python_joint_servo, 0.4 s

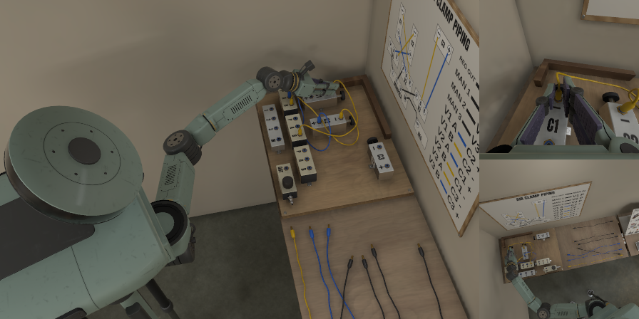R joints -70 78 74 67 87 42 22, 941 355 97, 86 -15 -49, -16 -99 3, 14. Torso joints 617. Base. Camera 244 -646 1326, 19 58 -80, 88 -45 -12
arm.servo_j([-1.219, 1.357, 1.285, 1.169, 1.514, 0.742, 0.386])
arm.gripper.move(0.014)
torso.move(0.617)
base.move(0.000, 0.000, 0.000)

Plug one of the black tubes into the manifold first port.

arm.servo_j([-1.220, 1.356, 1.285, 1.170, 1.513, 0.742, 0.386])
arm.gripper.move(0.031)
